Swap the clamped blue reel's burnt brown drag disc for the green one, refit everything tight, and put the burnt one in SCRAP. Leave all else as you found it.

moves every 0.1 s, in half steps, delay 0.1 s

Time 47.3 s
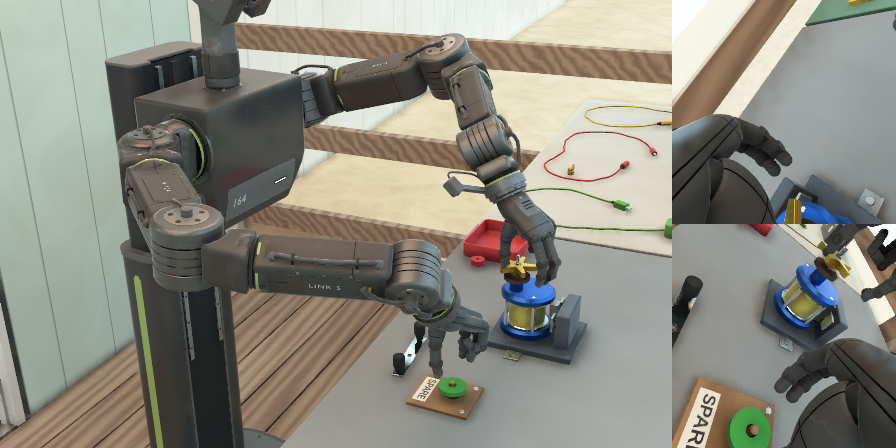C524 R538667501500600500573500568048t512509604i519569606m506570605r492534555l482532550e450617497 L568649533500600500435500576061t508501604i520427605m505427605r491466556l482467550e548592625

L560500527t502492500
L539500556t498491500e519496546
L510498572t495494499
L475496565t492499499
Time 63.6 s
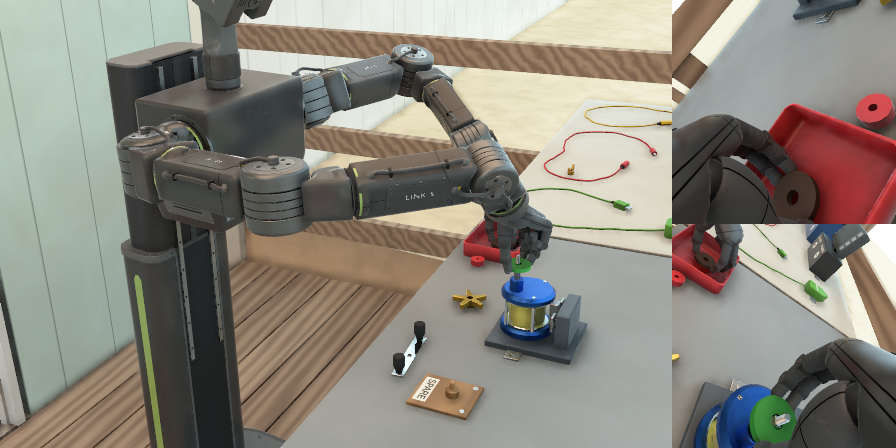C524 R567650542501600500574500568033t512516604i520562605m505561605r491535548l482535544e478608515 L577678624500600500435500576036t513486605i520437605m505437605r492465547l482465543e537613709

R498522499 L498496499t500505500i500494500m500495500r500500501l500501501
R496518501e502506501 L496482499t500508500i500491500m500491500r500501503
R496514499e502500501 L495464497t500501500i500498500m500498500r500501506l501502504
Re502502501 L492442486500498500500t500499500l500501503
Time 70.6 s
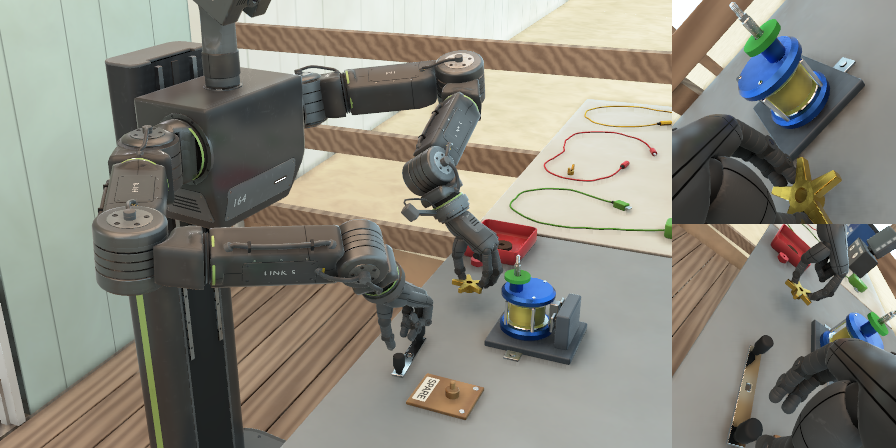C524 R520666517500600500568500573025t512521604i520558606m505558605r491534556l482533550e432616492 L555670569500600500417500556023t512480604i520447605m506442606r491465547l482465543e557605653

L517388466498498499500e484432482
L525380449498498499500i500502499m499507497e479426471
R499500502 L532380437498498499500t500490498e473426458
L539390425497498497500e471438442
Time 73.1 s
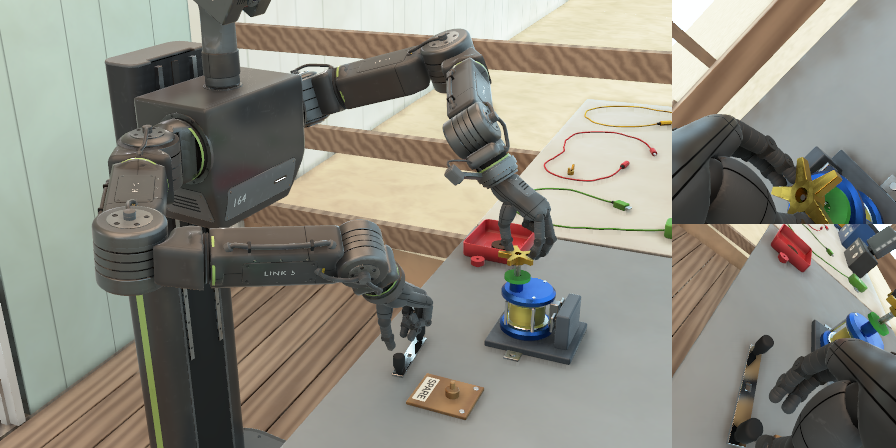C524 R520666517500600500568500573025t512521604i520558606m505558605r491534556l482533550e432616492 L569645543500600498415501553024t513481605i520446606m506442605r492464547l482465543e550590632

L499518502
L499512502500502500500
L499506502500508500500
L501502502500516500500
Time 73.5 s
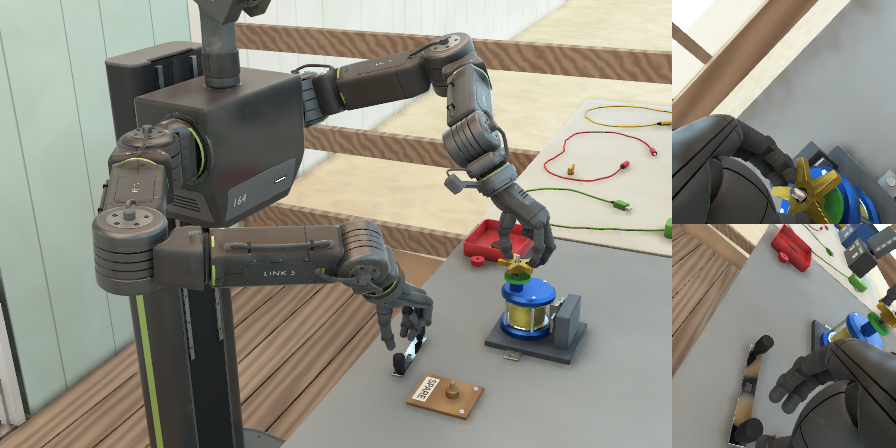C524 R520666517500600500568500573025t512521604i520558606m505558605r491534556l482533550e432616492 L569648543500600499416501554024t512481605i520446606m506442606r492464547l482465543e550592632

L500500500500522500500
L500498500500526500500e505506509
R499498502 L500498500500528500500
L500498500498528501500t500489498i500503499
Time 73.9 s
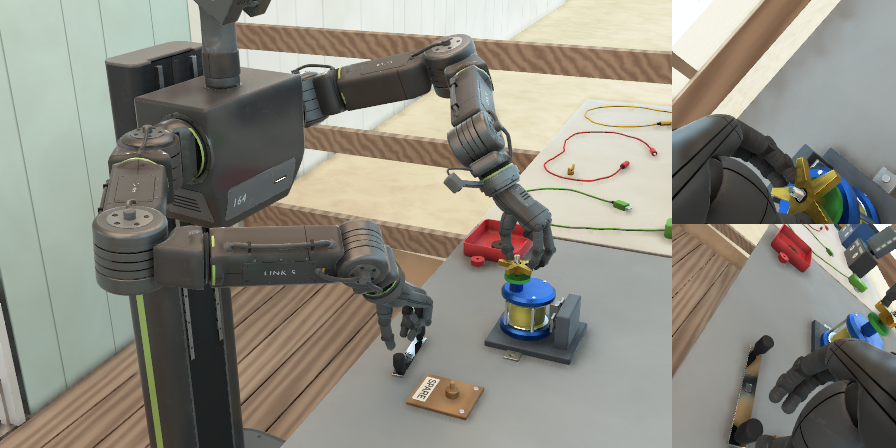C524 R520666517500600500568500573025t512521604i520558606m505558605r491534556l482533550e432616492 L569649542500600499422501563024t513481605i520446606m506442605r492464547l482465543e551593633

L498498501498526501500
L498498501498524501500
L498498501500518500500
hold
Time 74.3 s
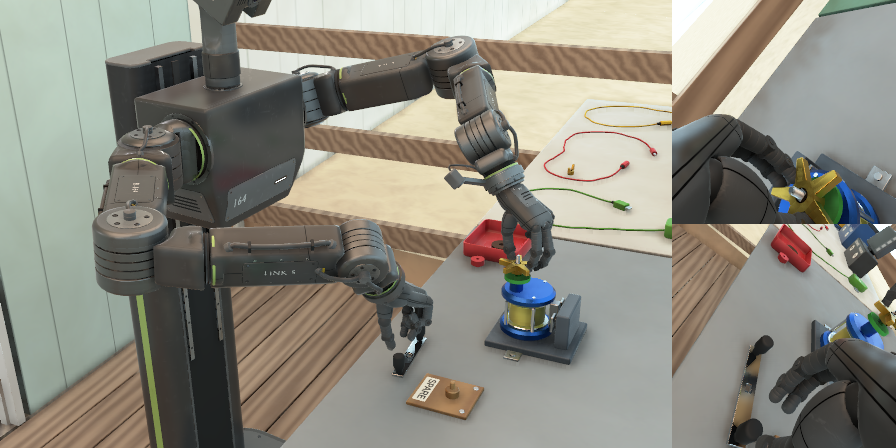C524 R520666517500600500568500573025t512521604i520558606m505558605r491534556l482533550e432616492 L569649542500600498432501573024t513481605i520446605m506442605r492464547l482465543e552594636

Lt500488497
hold
Lm499508497
hold
R499506502 Lt500494499i500502500m500504499
R497520503 L501498502t500499500i501500500m501500500
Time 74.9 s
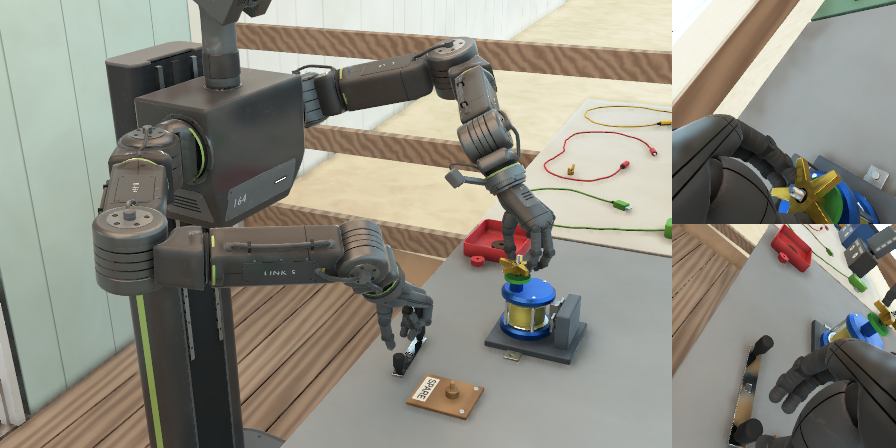C524 R520666517500600500568500573025t512521604i520558606m505558605r491534556l482533550e432616492 L569649542500600499434501576024t513481605i520446605m505442605r492464547l482465543e552595636

R497534503 L500498500t500501500i500499500m500499500
R499544502 L502498499t500501500i500498500m500498500
R499542502 L501498498502500499500t500502500i500497500m500498500
R499532502 L503498497t500502500i500496500m500497500
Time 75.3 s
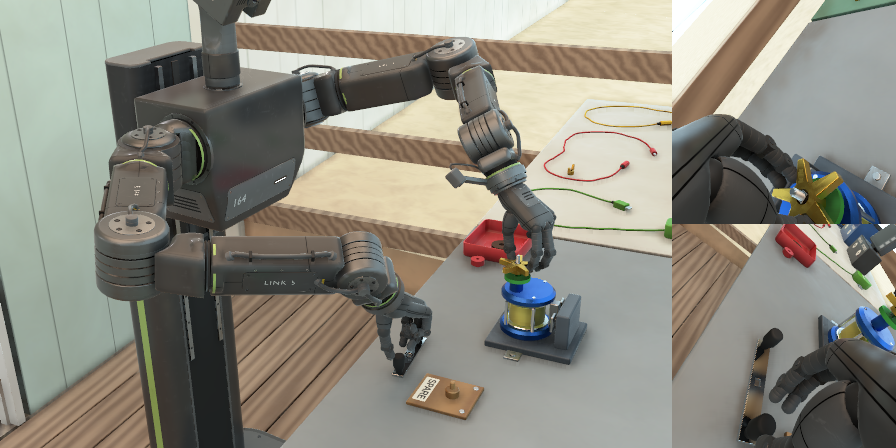C524 R520672517500600500568500573025t512521604i520558606m505558605r491534556l482533550e432618492 L570649542500600499434501575028t513483605i520445606m506441606r492464547l482465543e552595636

R499520502t500504500i500494500m500495500e504502501 L503498497t500507500i500489500m500492500r500502502l500501503
L504498499t500513499i500485500m500488500r500502503
Rt500504500i500494500m500495500 L516498498t500513499i500486500r500502506l500502505
Rt500504500i500494499m500495500 L538498495t500507499l500501502
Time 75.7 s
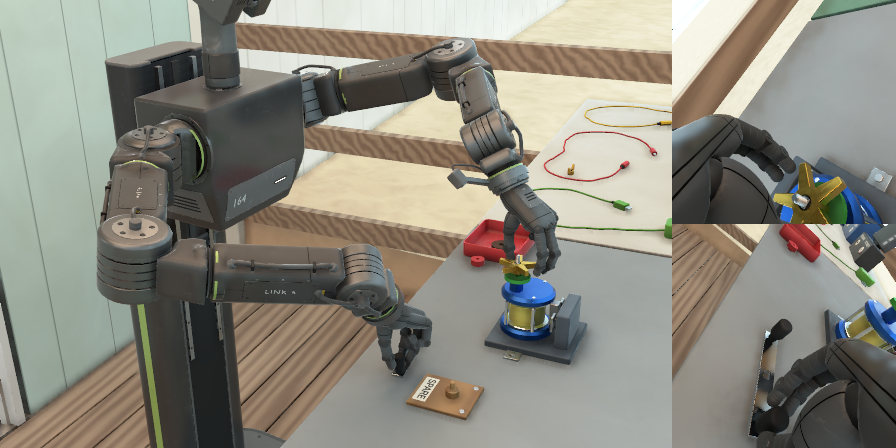C524 R520675517500600500568500573018t513524604i520553606m505554605r491534556l482533550e433619493 L570649541500600500434500576048t513493605i520433606m506431606r492466550l482466545e552595635

Ri500494500m500495500 L548500480t500499500
Rt500503500i500494500m500495500 L544500458r500500502l501500501e484518444
Rt500501500i499499500m500499500 L517500443r500500502e476514432
Rt501507498i499498498m500498498r500500499l500500499 L483500438t500493501e473506433
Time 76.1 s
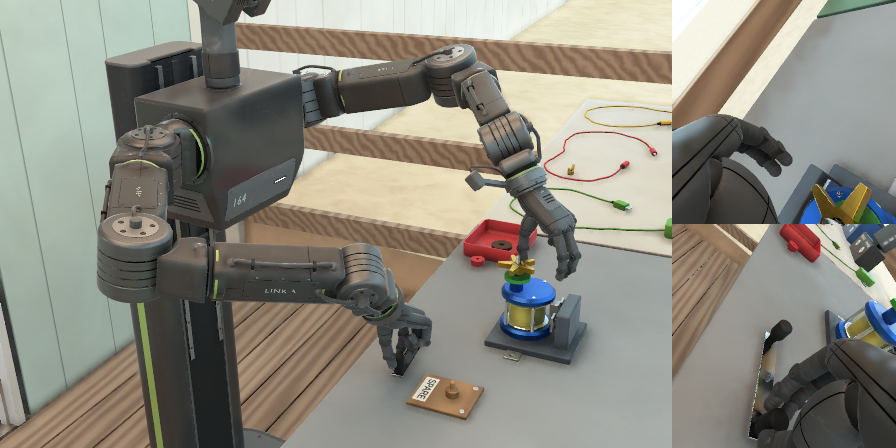C524 R520675518500600500568500573013t512524605i521549606m506550606r491534556l482533550e433619493 L577649537499600500434500576059t512499604i520427606m506428606r492466554l482467547e551597631

R498496501t501513496i499497498m499497498r500500497l501500498 L453500457499500498500t502493501l500500501
R499490502t502515495i499494497m499495497 L434498488t504493501l500500501
R497478503t501513496l501500498 L436498522t506497501l500500502
R497466505i498493498m500493498r500500498l501500498 L455498554t506501500
